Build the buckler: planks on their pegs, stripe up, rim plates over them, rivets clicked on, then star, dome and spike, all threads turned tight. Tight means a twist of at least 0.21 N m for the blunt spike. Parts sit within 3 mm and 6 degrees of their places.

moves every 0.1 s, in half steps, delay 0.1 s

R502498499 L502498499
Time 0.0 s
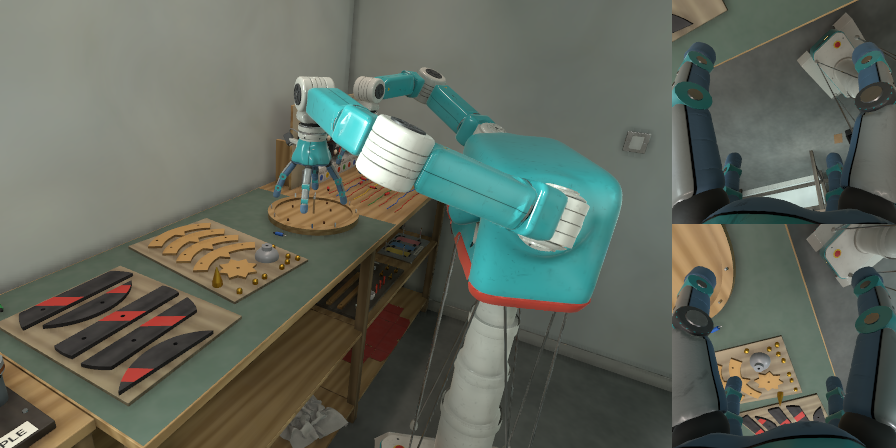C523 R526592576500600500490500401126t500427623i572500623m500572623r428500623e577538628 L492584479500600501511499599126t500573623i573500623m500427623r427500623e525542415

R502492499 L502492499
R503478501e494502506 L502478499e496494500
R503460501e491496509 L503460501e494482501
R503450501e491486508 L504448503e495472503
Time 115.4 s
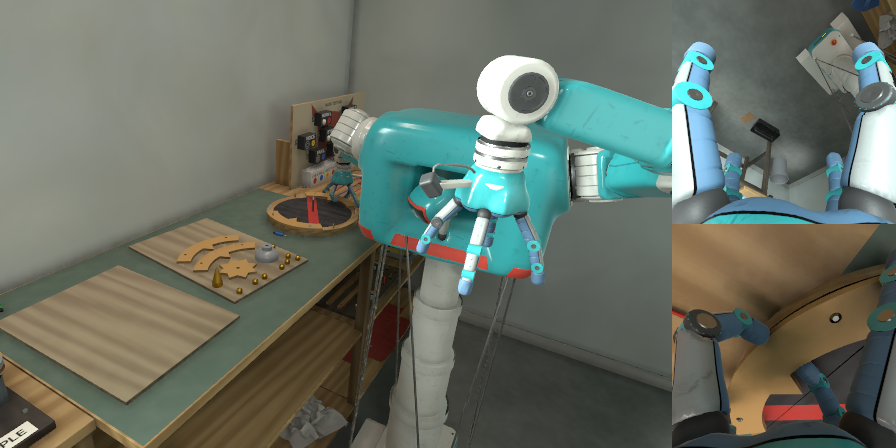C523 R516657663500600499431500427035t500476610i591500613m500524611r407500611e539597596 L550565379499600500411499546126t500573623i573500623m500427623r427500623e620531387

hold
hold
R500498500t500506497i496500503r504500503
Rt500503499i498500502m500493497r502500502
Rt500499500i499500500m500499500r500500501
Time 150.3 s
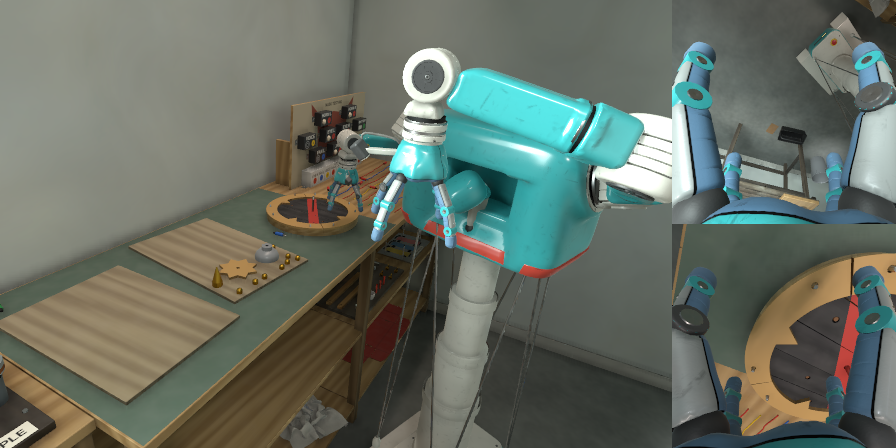C523 R517637609500600500428500569126t500427623i573500623m500572623r427500623e586590628 L533565407499600500435499576126t500573623i573500623m500427623r427500623e601531388

R481500494500502500500t500513500i488500500m500488500r512500500
R461504485500506500500t500511500i489500500m500488500r512500500
R438506475500508500500t500507500i489500500m500489500r511500500e422532509
R418508463500510500500t500506500i489500500m500489500r512500500e398540505
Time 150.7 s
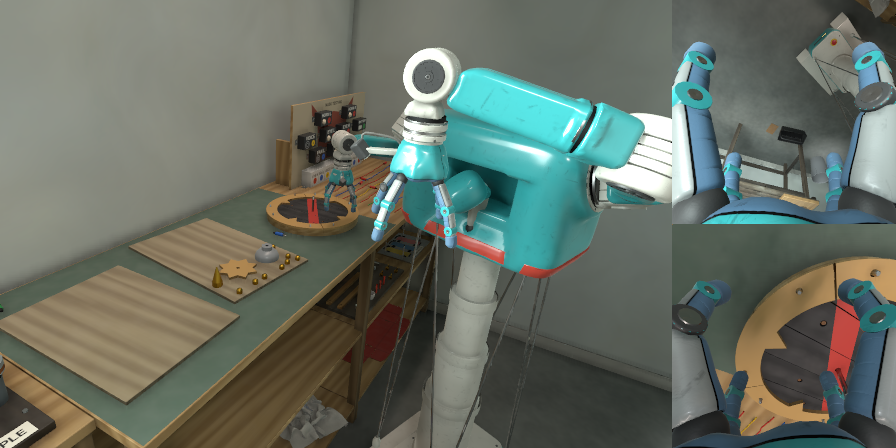C523 R511638607500600500429500571106t500440623i561500623m500560623r440500623e581592629 L533565407499600500435499576126t500573623i573500623m500427623r427500623e601531388

R408510456500512500500t500505500i489500500m500488500r512500500e384528504
R411510444500514500500t500505500i489500500m500489500r511500500e382506506
R421510429500514500500t500506500i489500500m500488500r512500500e384488506
R444508415500514502500t500508500i489500500m500488500r512500500e395486497
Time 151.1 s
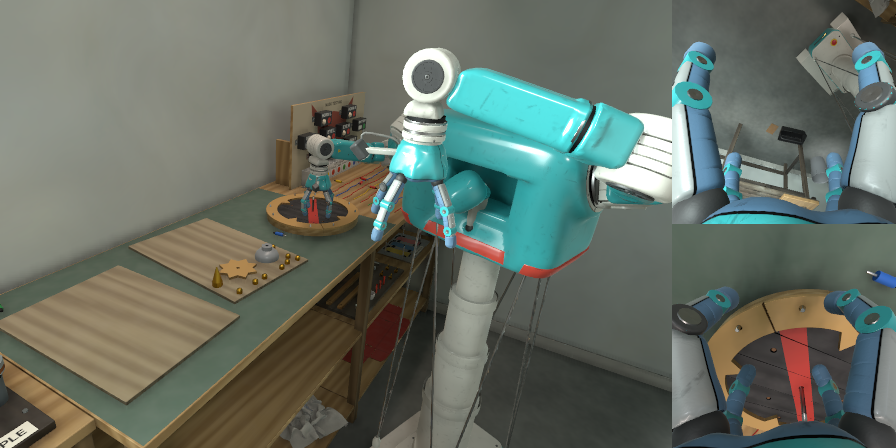C523 R492641596501600500436501577087t500446623i548500624m500547623r453500623e557597630 L533565407499600500435499576126t500573623i573500623m500427623r427500623e601531388

R465506403500514502500t500509500i489500500m500488500r512500500e405486490
R481506393500516500500t500509500i488500500m500488500r512500500e410502478
R488508383498516500500t500508500i488500500m500488500r512500500e403504466
R490508380498516500500t500511500i487500500m500487500r513500500e404512454
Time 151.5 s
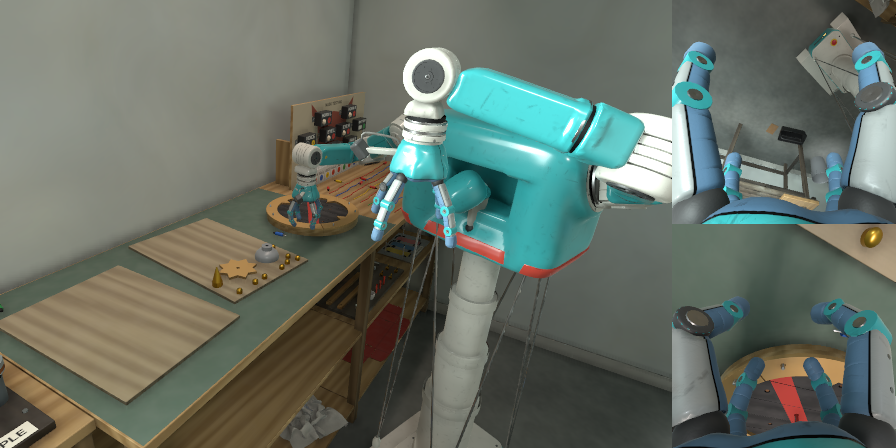C523 R484643574501600501445500584064t500457623i536500624m500534623r466500623e535595628 L533565407499600500435499576126t500573623i573500623m500427623r427500623e601531388

R490506388498516500500t500512500i487500500m500488500r512500500e407510448
R494504404500514502500t500512500i494500500m500494500r506500500e421510449
R496504428500510500500t500513500i493500500m500495500r505500500e446516455
R498508456498506500500t500506500i497500499m500497499r503500499
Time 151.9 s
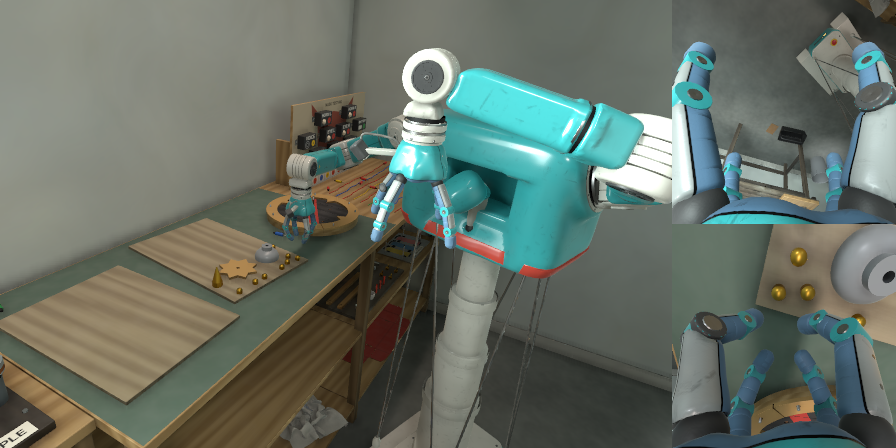C523 R482645551500600501454499589039t500470624i524500624m500522624r478500624e515597617 L533565407499600500435499576126t500573623i573500623m500427623r427500623e601531388

R500518478t500504498i489500497m500490497r510500497
R501516494t500505500i498500500m500499500r501500500
Rt500505498i494500498m500495498r505500498
R500500500t500509497i490500495m500490495r510500495
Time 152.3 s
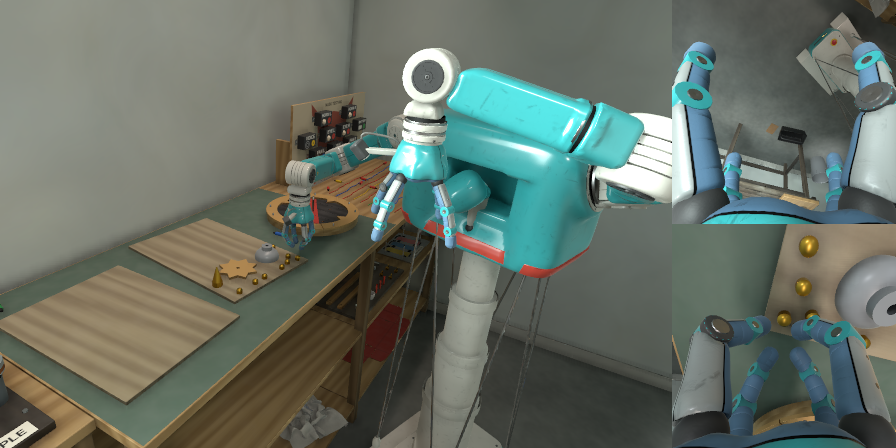C523 R482648547500600500455500589026t500477623i518500623m500517622r483500622e512600612 L533565407499600500435499576126t500573623i573500623m500427623r427500623e601531388

Rt500501500i499500500m500501500r499500500
Rt500500502i505500502m500505502r495500502
Rt500498502
hold
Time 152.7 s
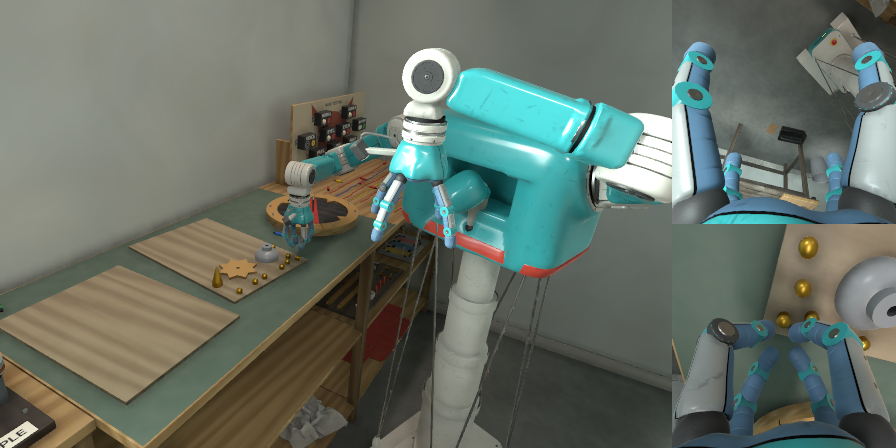C523 R482648547500600500455500589023t500481623i516500622m500517622r484500622e512600612 L533565407499600500435499576126t500573623i573500623m500427623r427500623e601531388

R502506502
R502518504
R502532504
R503540506
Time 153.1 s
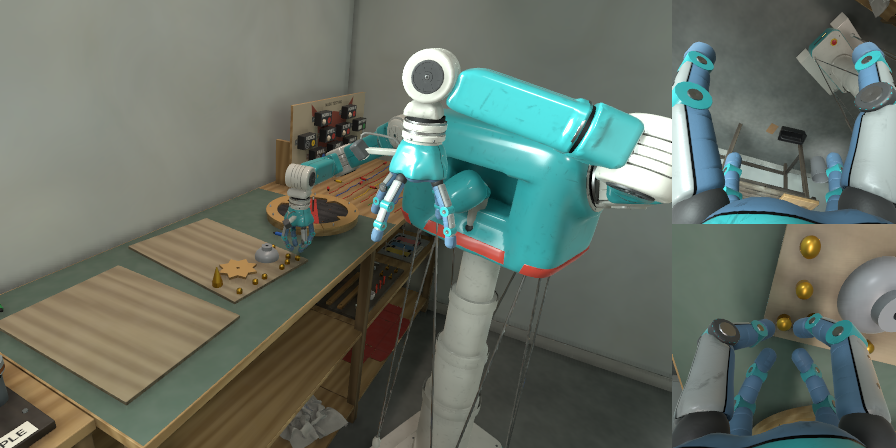C523 R482651547500600500455500589025t500481623i520500623m500519623r481500623e512601613 L533565407499600500435499576126t500573623i573500623m500427623r427500623e601531388

R503540506
R502534504
R502522502
hold
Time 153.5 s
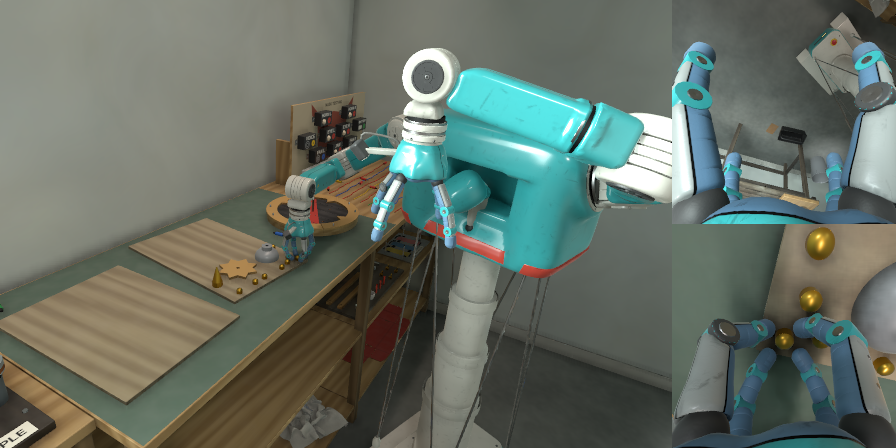C523 R482659547500600500455500589025t500481623i519500623m500520623r481500623e515603612 L533565407499600500435499576126t500573623i573500623m500427623r427500623e601531388

hold
Ri500500501
Rt500508500i491500500m500491500r509500500
Rt500504498i493500497m500493497r507500497
Rt500513494i481500490m500481490r519500490
Rt500519488i472500481m500472481r528500481
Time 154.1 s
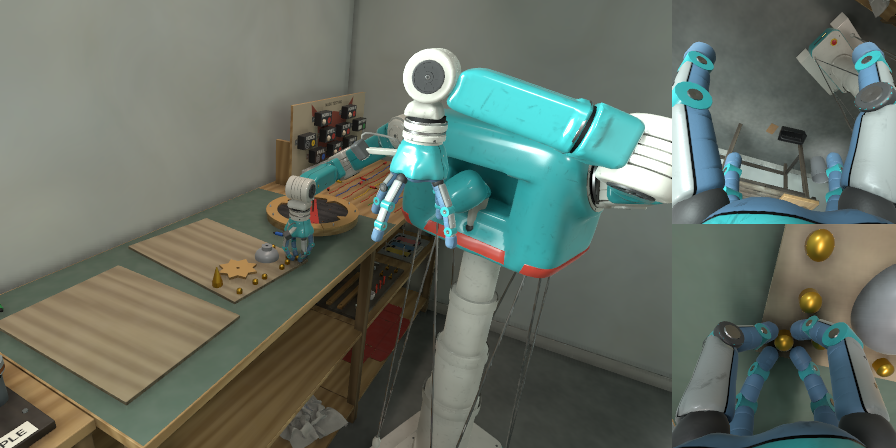C523 R482659547500600500455500589016t500485623i515500623m500515623r485500623e515603612 L533565407499600500435499576126t500573623i573500623m500427623r427500623e601531388

R500500502t500519489i473500482m500474482r527500482
Rm500476484r525500484
hold
R500500502r525500483
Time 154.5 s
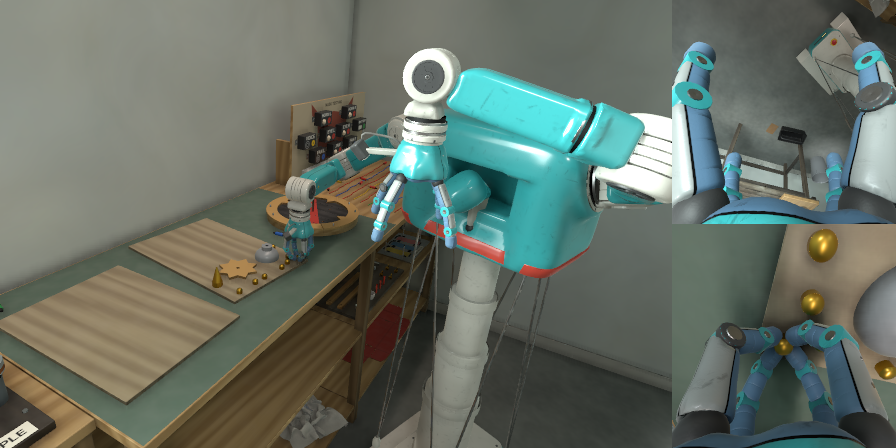C523 R482660547500600500455500589009t500488621i511500621m500511620r489500620e515604612 L533565407499600500435499576126t500573623i573500623m500427623r427500623e601531388

Rr525500482
hold
R500490502
R500476502
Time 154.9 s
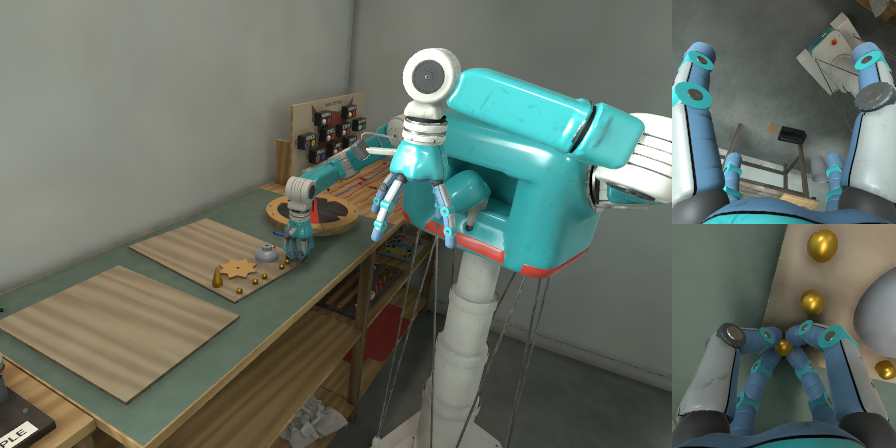C523 R482660547500600500455500589009t500489621i511500621m500511620r489500621e515604612 L533565407499600500435499576126t500573623i573500623m500427623r427500623e601531388

R500448502500502500500e492488505
R502422504e487476509
R502412526500508500500e494454527
R503416558500516500500e511424551
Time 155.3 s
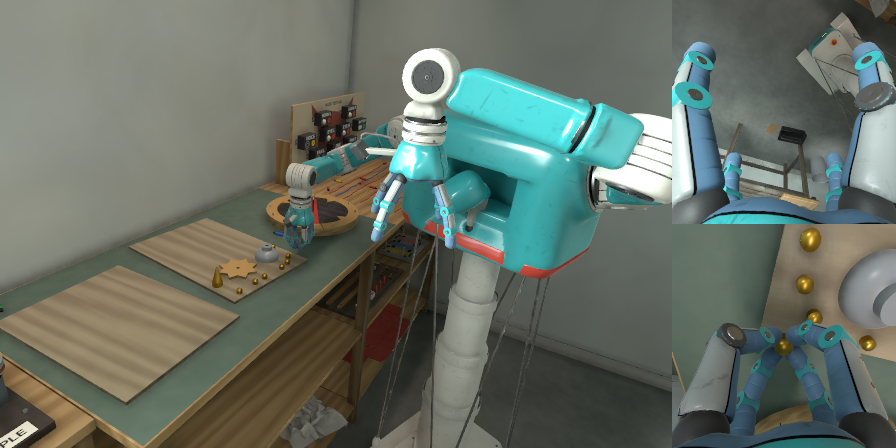C523 R482648548500600500457500590009t500488621i511500621m500511620r489500621e513600614 L533565407499600500435499576126t500573623i573500623m500427623r427500623e601531388

R508438586500524500500e544428564
R509468608500532500500e578456563
R509488622500536500500e601480557
R510498632500538500500e608488547
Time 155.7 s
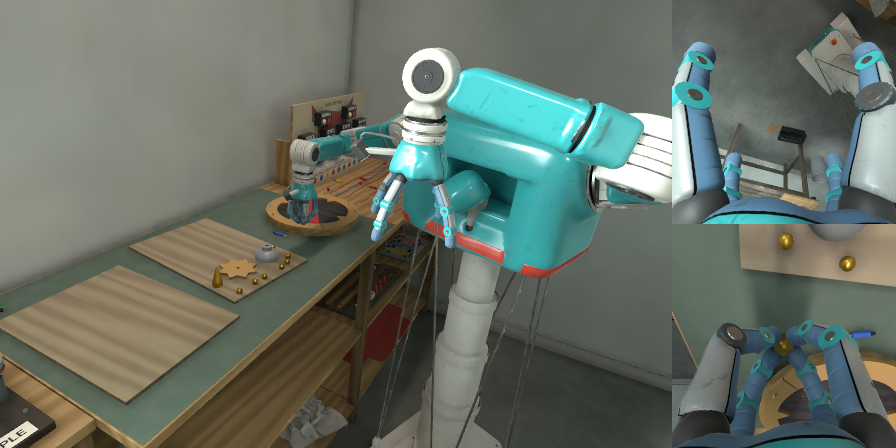C523 R483637568500600499476501597009t500488621i511500621m500511620r489500621e522587626 L533565407499600500435499576126t500573623i573500623m500427623r427500623e601531388

R510498636502540500500e605492535
R508498636502540500500e596504520
R508498636502540500500e585508511
R508498636502538500500
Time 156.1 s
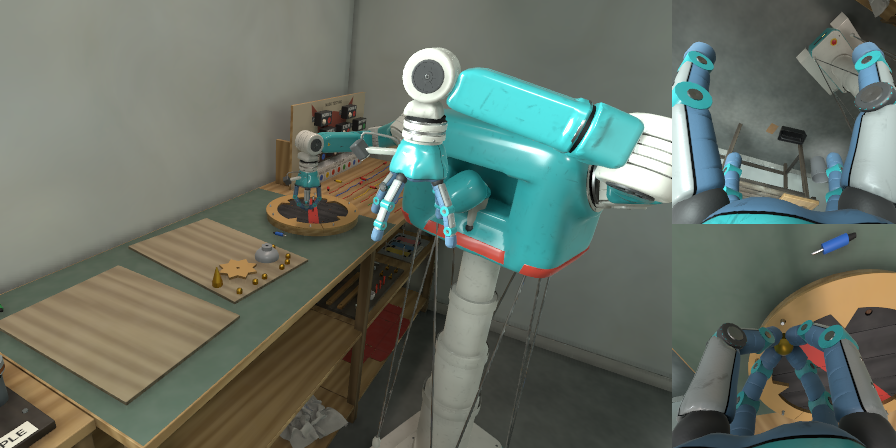C523 R485637597500600499505501600009t500488621i511500621m500511620r489500621e545586634 L533565407499600500435499576126t500573623i573500623m500427623r427500623e601531388

R508498636502538500500
R508498636500540500500
R508498634500540502500
R508496634502540502500
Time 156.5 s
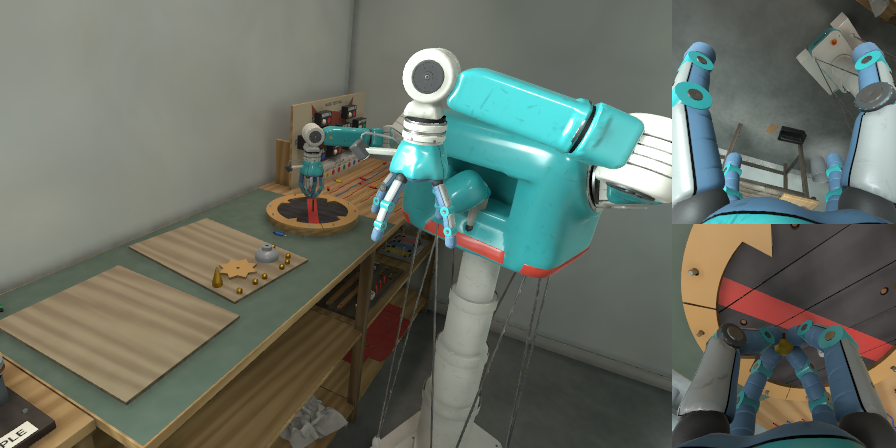C523 R487637627500600499534501594009t500488621i511500621m500511620r489500621e557585635 L533565407499600500435499576126t500573623i573500623m500427623r427500623e601531388

R508496634502540500500
R508498634502538500500e488494503
R507498628502536500500e478496502
R506498618502534500500
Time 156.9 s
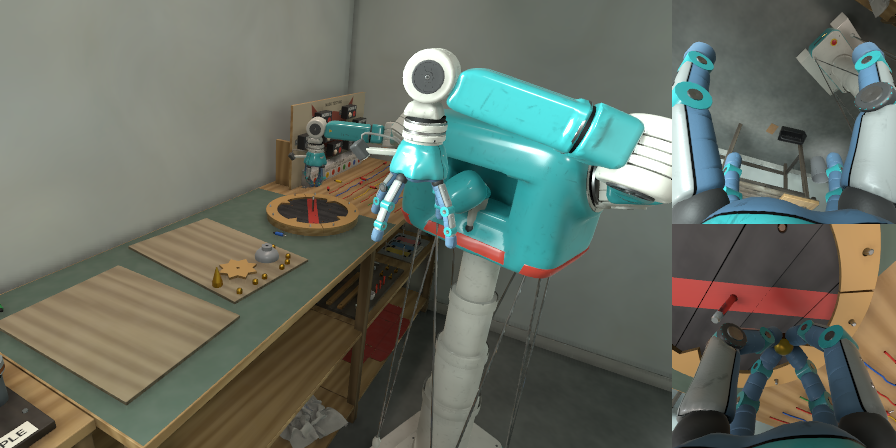C523 R489637656500600499560500580009t500489621i511500621m500511620r489500621e558583636 L533566407499600500435499576126t500573623i573500623m500427623r427500623e601531388

R505504598502528500500
R504514572502522502500
R502524544502514502500
R502530520
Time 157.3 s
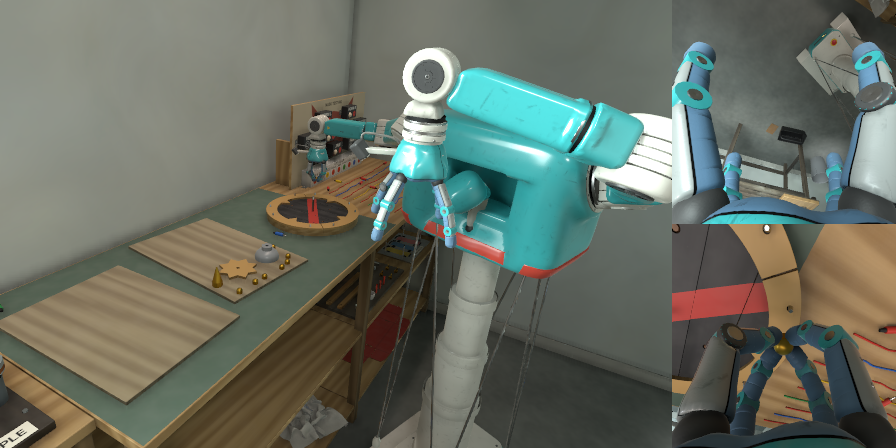C523 R490640674500600500574500567009t500489621i511500621m500511620r489500621e551581636 L533565407499600500435499576126t500573623i573500623m500427623r427500623e601531388

R501524506
hold
Rm500477485
hold
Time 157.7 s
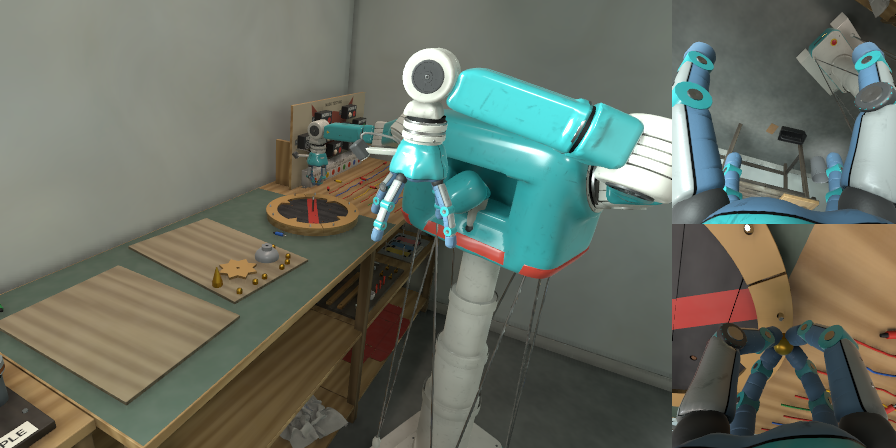C523 R490644676500600500575500566009t500489621i511500621m500511620r489500621e549583635 L533565407499600500435499576126t500573623i573500623m500427623r427500623e601531388

hold
R500510498
R500520498
R500530498
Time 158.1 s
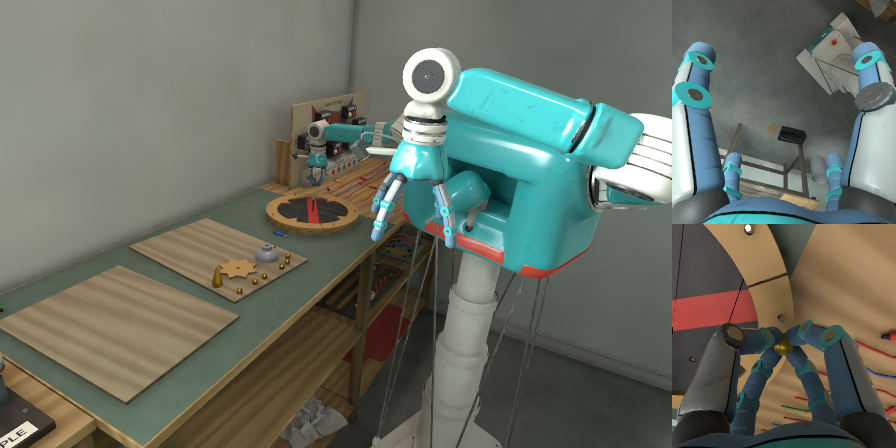C523 R490646675500600500575500566009t500489621i511500621m500511621r489500621e549584635 L533565407499600500435499576126t500573623i573500623m500427623r427500623e601531388

R498532498
R500530498
R500520500
R500514500
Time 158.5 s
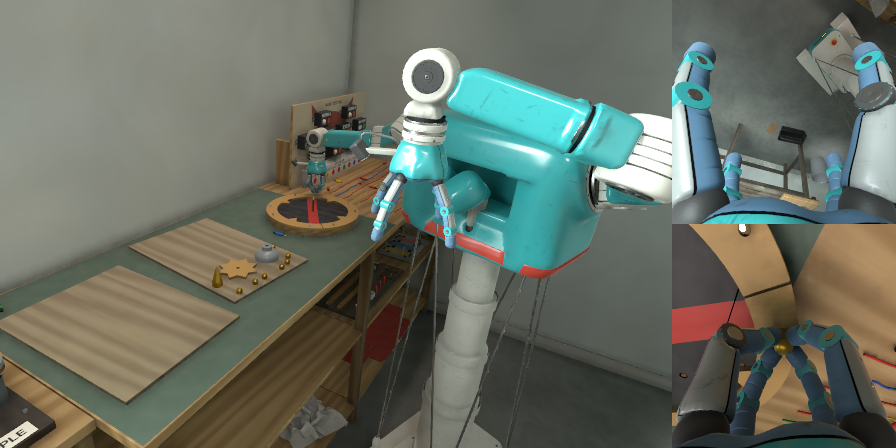C523 R490652675500600500575500566009t500489621i511500621m500511621r489500621e548587634 L533565407499600500435499576126t500573623i573500623m500427623r427500623e601531388

R500510500
R502508500
hold
hold
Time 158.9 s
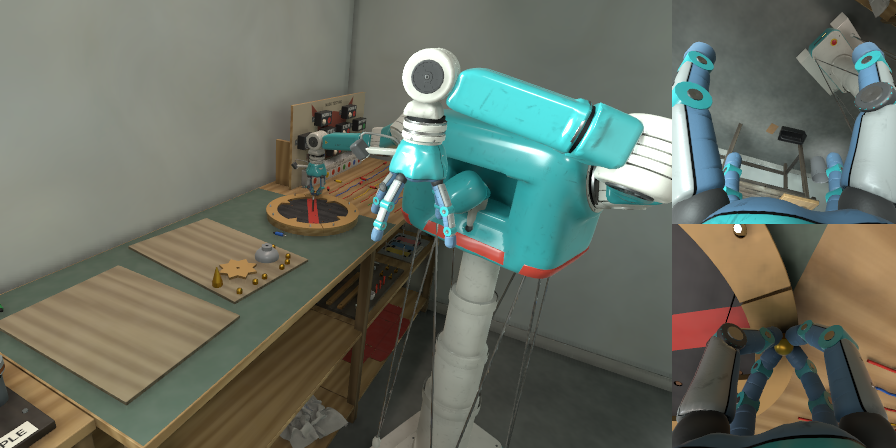C523 R490654675500600500575500566009t500489621i511500621m500511621r489500621e547588634 L533565407499600500435499576126t500573623i573500623m500427623r427500623e601531388

R502498500498500498500t500514492i480500487m500482489r520500487
Rt500505498i492500497m500493497r507500497
R502498500500500500500t500499500i501500500m500501500r499500500
Rt500498500i502500500m500502500r498500500
R502500500t500497499i503500499m500503499r497500499
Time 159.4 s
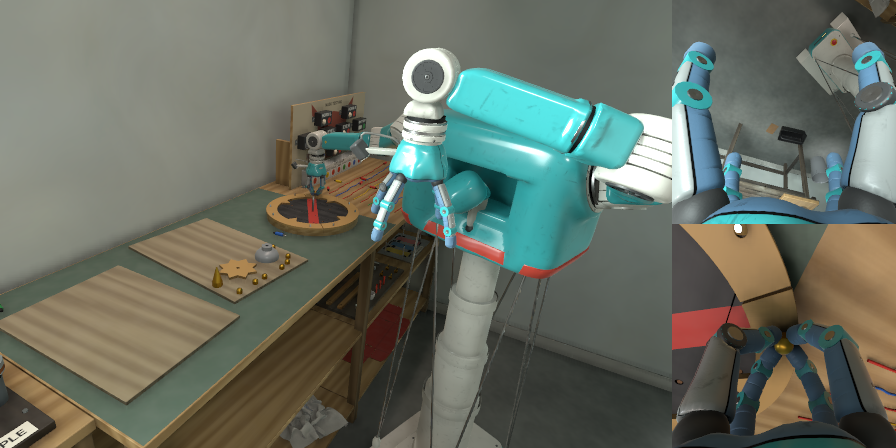C523 R490654675500600500575500566011t500488622i512500622m500512621r488500621e547588634 L533565407499600500435499576126t500573623i573500623m500427623r427500623e601531388

Rt500497500m500503500r497500500
Rt500497500i502500500
Ri502500500
Ri501500500m500501500r499500500
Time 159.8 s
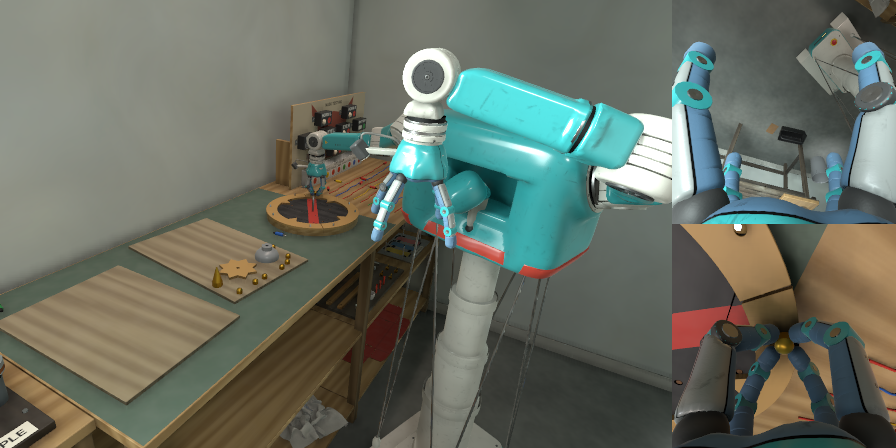C523 R490654675500600500575500566016t500485621i515500621m500515621r485500621e547588634 L533565407499600500435499576126t500573623i573500623m500427623r427500623e601531388

R500494500t500498500
R500488500
R500484500t500499501i502500501m500502501r497500501
R500486500t500498501i503500501m500504501r496500501e498502500
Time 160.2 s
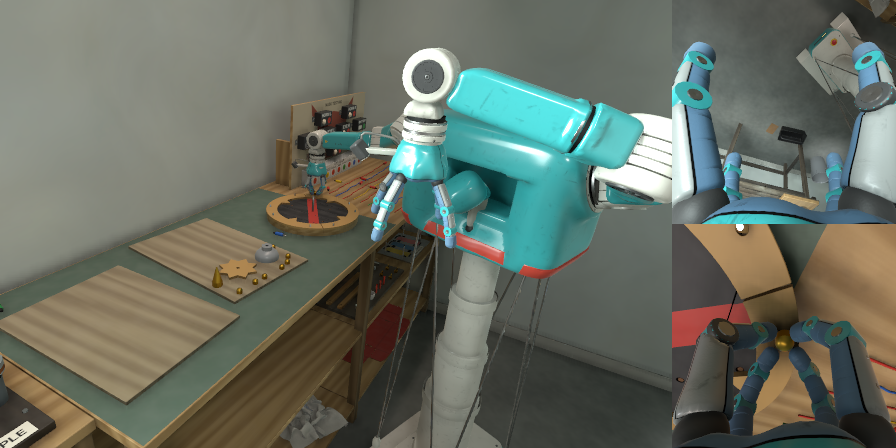C523 R490653675500600500575500566020t500483621i516500621m500516621r485500621e548587634 L533565407499600500435499576126t500573623i573500623m500427623r427500623e601531388

R500492500t500498502i504500502m500504502r496500502
Rt500497501m500504501r496500501
R500496502t500498501
Rr498500501
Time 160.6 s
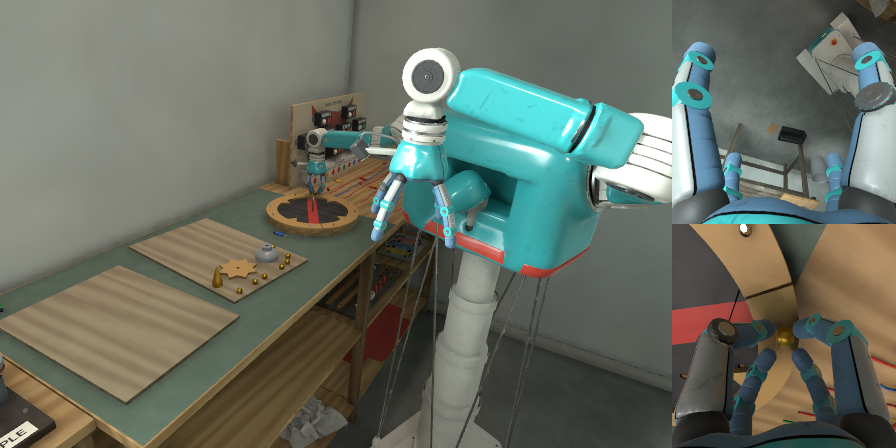C523 R490652675500600500575500566026t500480623i520500623m500520623r480500623e548588634 L533565407499600500435499576126t500573623i573500623m500427623r427500623e601531388

Rt500503500i496500500m500497500r503500500
Rt500504500
Rt500504500i495500500m500496500r505500500
Rt500504500i495500500m500496500r504500500
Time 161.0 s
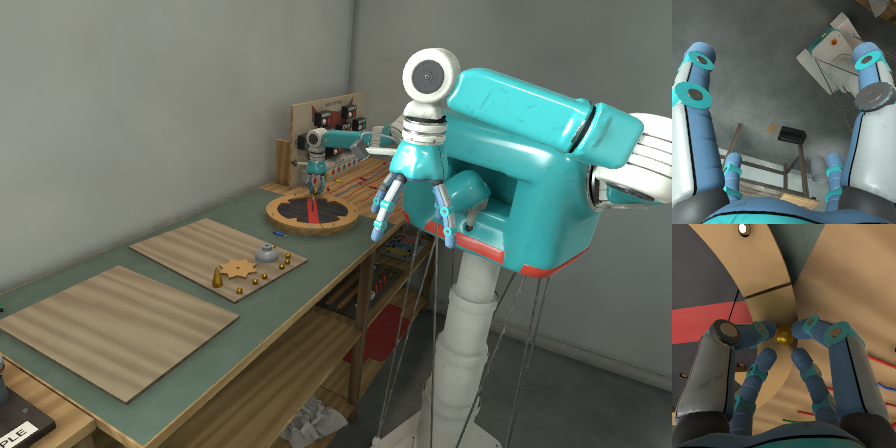C523 R490652675500600500575500566022t500482623i517500623m500518623r482500623e548587634 L533565407499600500435499576126t500573623i573500623m500427623r427500623e601531388

Rt500504500i495500500m500496500r504500500
Rt500504500i495500500m500496500r505500500
Rt500504500i495500500m500496500r505500500
Rt500504500i499500500m500496500r505500500
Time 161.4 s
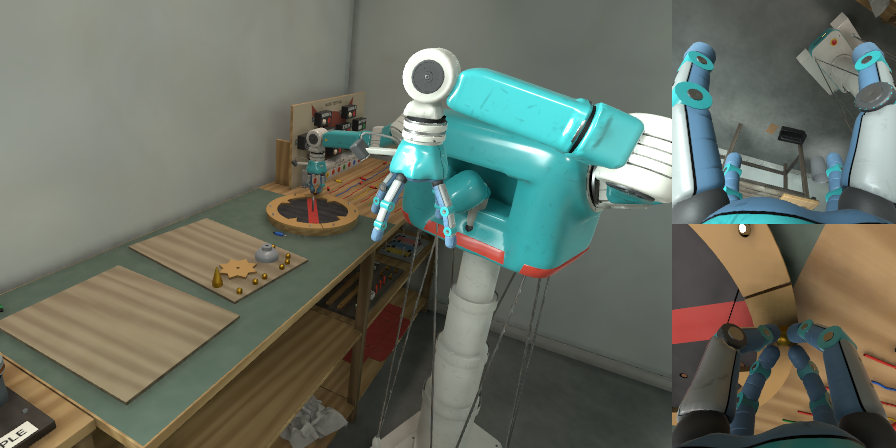C523 R490652675500600500575500566014t500487623i513500623m500514623r486500623e548587634 L533565407499600500435499576126t500573623i573500623m500427623r427500623e601531388

Rt500504500m500496500r505500500
Rt500499500m500495500r505500500
R502500500t500499500m500497500r500500499
Rt500507497i489500495m500492496r509500495
hold
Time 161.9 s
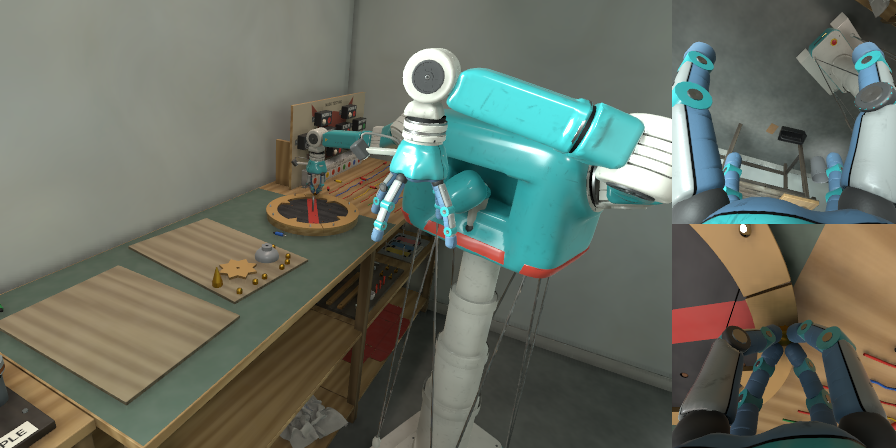C523 R490652675500600500575500566009t500488623i513500624m500511624r490500624e548587634 L533565407499600500435499576126t500573623i573500623m500427623r427500623e601531388

R500504500t500507497r508500496
R500510500i492500496
R500514500
R500520500
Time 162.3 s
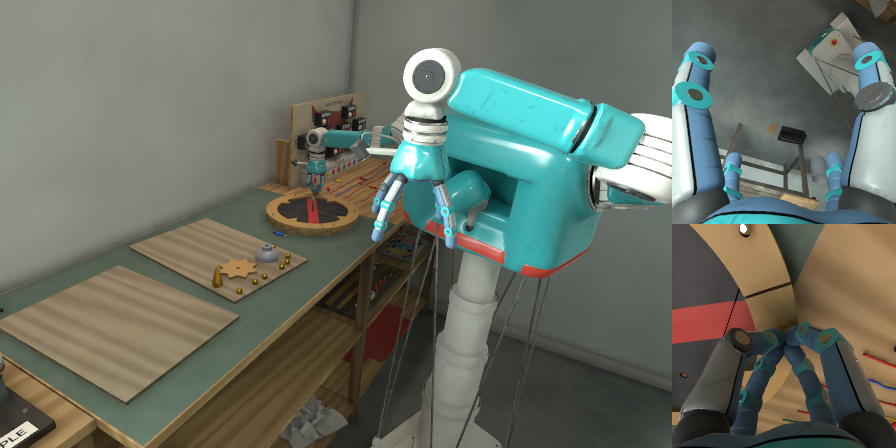C523 R490651675500600500575500566004t500491622i510500623m500509622r492500622e547587634 L533565407499600500435499576126t500573623i573500623m500427623r427500623e601531388

R500524502
R502528502
R502532502
R502536502
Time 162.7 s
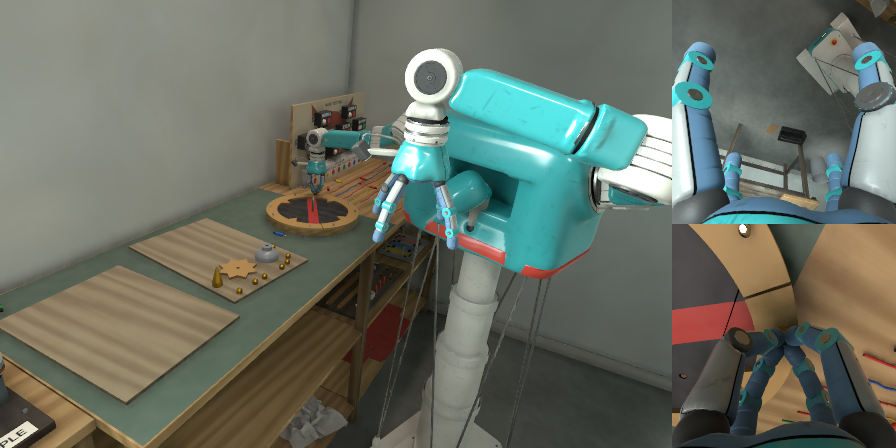C523 R490652675500600501575500566004t500492622i510500622m500509622r491500622e547587634 L534566406499600500435499576126t500573623i573500623m500427623r427500623e601531388

R502540500
R502544502
R497504506498500500500
hold
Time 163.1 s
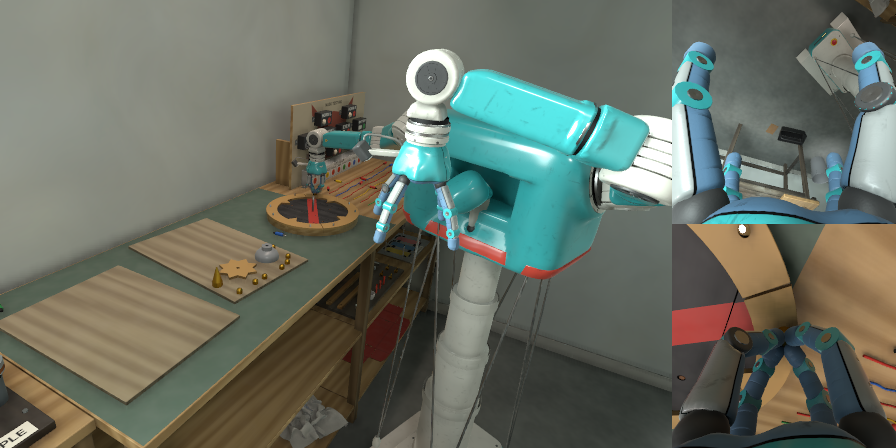C523 R490652675499600501575500567004t500492622i510500622m500509622r491500621e547588634 L534566406499600501435499576126t500573623i573500623m500427623r427500623e601531388

R496506504
hold
hold
hold
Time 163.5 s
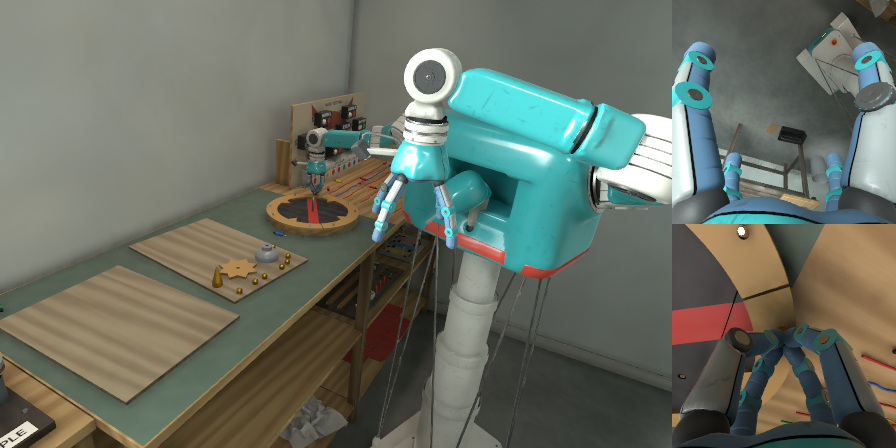C523 R489652675500600500575500567003t500492622i508500622m500508622r490500623e547587634 L533565407499600500435499576126t500573623i573500623m500427623r427500623e601531388

R498494502t500502499i496500498m500496498r506500497
R498476500t500501499i499500499m500499499r502500499
R497448488t500499500i501500500m500501500r499500500
R497428470500500500500t500492501i508500501m500508501r492500501e525476510
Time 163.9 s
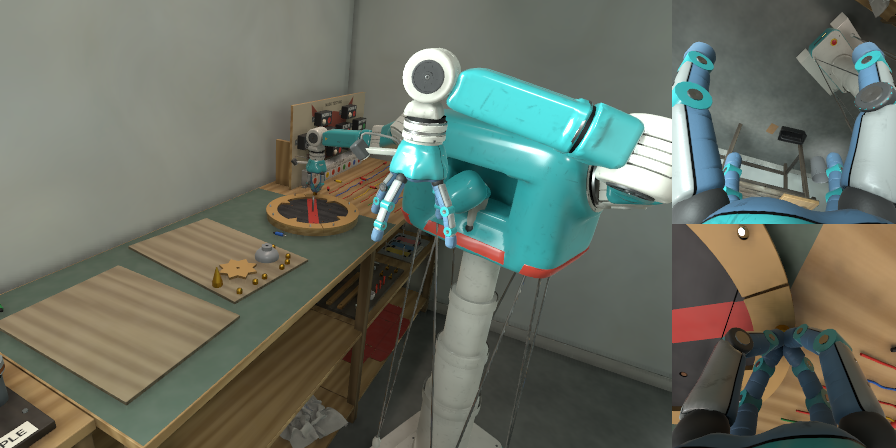C523 R489650676500600500575500567002t500492622i508500622m500508621r491500622e548586634 L533565407499600500435499576126t500573623i573500623m500427623r427500623e601531388

R495438442t500489501i510500501m500511501r490500501
R491462416i510500501m500510501
R489484395t500494501
R487494379r497500500
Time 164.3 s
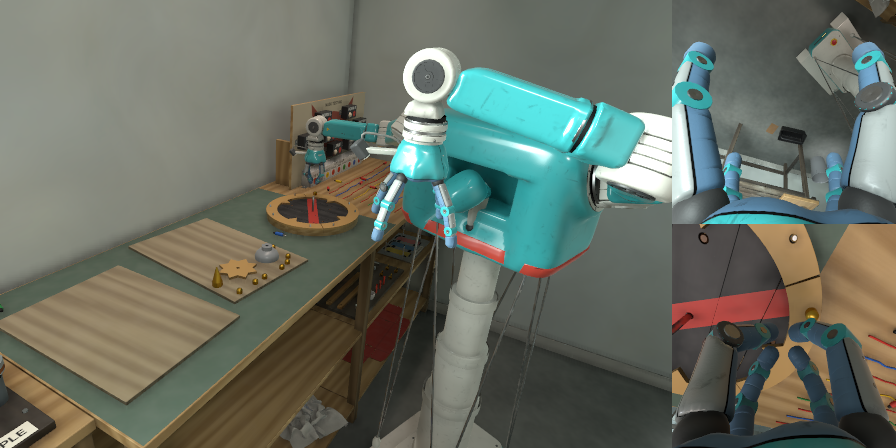C523 R488638664500600501575500567020t500483623i516500622m500516622r483500623e554582636 L533565407499600500435499576126t500573623i573500623m500427623r427500623e601531388

R487498371e507524493
R486500369e495530490
R487500371
R487500369
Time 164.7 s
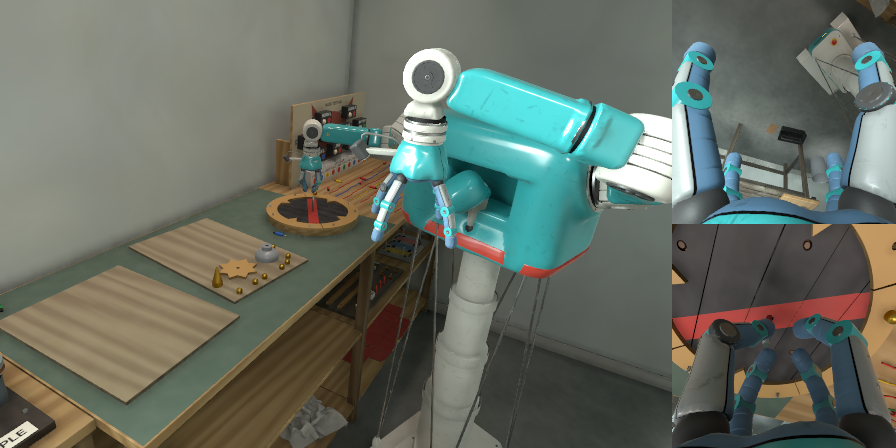C523 R485637637500600501575500567025t500480623i519500623m500519623r480500623e557587635 L533565407499600500435499576126t500573623i573500623m500427623r427500623e601531388

R485500369
R485498371
R485498369e437506489
R487500371e427496488
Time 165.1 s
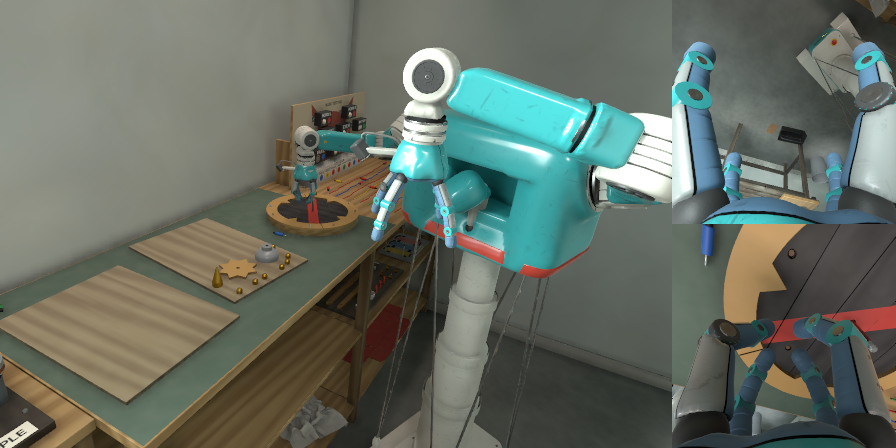C523 R481638609500600501575500567025t500480623i520500623m500519623r480500623e549591632 L533565407499600500435499576126t500573623i573500623m500427623r427500623e601531388

R487498369e414486485
R487498371e406486476
R487498373
R485498373
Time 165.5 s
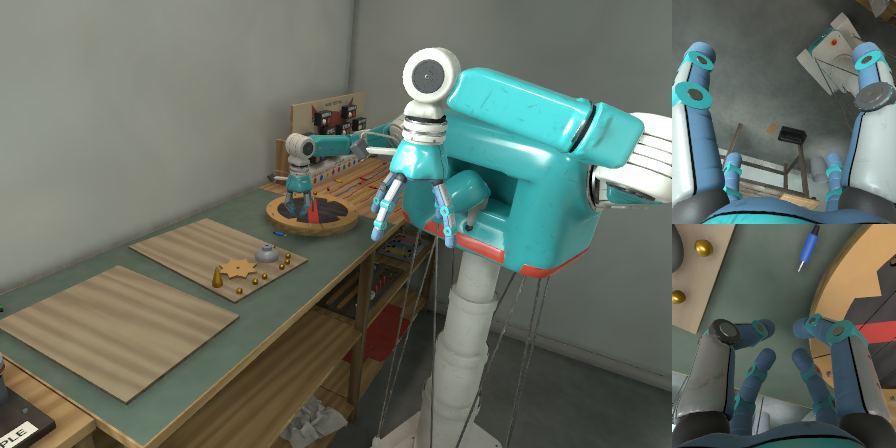C523 R478638580500600501574499567025t500480623i520500623m500519623r480500623e531589629 L533565407499600500435499576126t500573623i573500623m500427623r427500623e601531388

R486498385e405496450
R490504405e421496451
R492522430e450516456
R496540454
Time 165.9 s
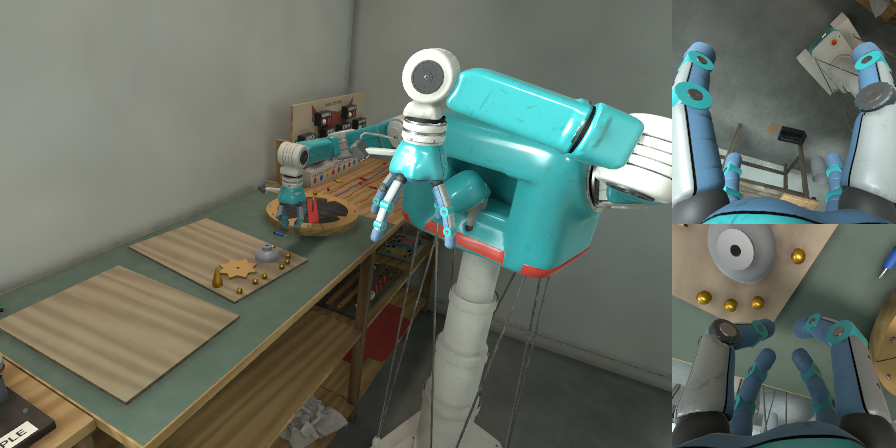C523 R475638555500600501574499567025t500480623i520500623m500519623r480500623e511589618 L533566407499600500435499576126t500573623i573500623m500427623r427500623e601531388

R500542478
R501534494
R500518500
hold
